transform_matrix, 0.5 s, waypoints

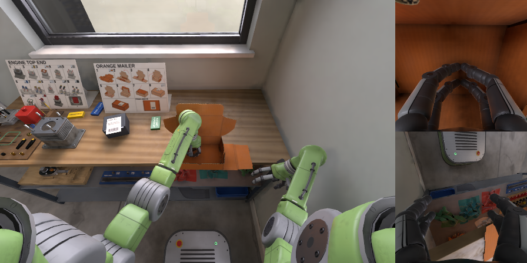R 369 -328 839, -2 37 -93, 8 93 37, 110, tips 18 -63 147, 18 63 147, -18 63 146, -18 -63 146. L 514 27 868, 2 -1 -100, 3 100 -1, 0, tips 19 6 147, 18 -8 147, -18 -7 147, -18 6 147. Base. Head 0 52. Camera 101 -1 1567, 62 0 -79, 0 -100 0
right matrix: -0.997 0.077 -0.020 0.369 0.064 0.926 0.371 -0.328 0.047 0.369 -0.928 0.839; gripper: 0.110; thumb: 0.018 -0.063 0.147; index: 0.018 0.063 0.147; middle: -0.018 0.063 0.146; ring: -0.018 -0.063 0.146
left matrix: -0.999 0.029 0.020 0.514 0.029 1.000 -0.007 0.027 -0.020 -0.006 -1.000 0.868; gripper: 0.000; thumb: 0.019 0.006 0.147; index: 0.018 -0.008 0.147; middle: -0.018 -0.007 0.147; ring: -0.018 0.006 0.147
base: 0.000 0.000 0.000
head: -0.002 0.906

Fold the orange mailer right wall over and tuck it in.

right matrix: -0.998 0.066 0.025 0.414 0.070 0.930 0.360 -0.331 0.001 0.361 -0.933 0.789; gripper: 0.111; thumb: 0.018 -0.064 0.147; ring: -0.018 -0.064 0.147
left matrix: -1.000 0.028 0.009 0.510 0.028 1.000 -0.006 0.029 -0.009 -0.006 -1.000 0.849; thumb: 0.019 -0.028 0.122; index: 0.018 0.037 0.109; middle: -0.018 0.040 0.107; ring: -0.018 -0.041 0.107
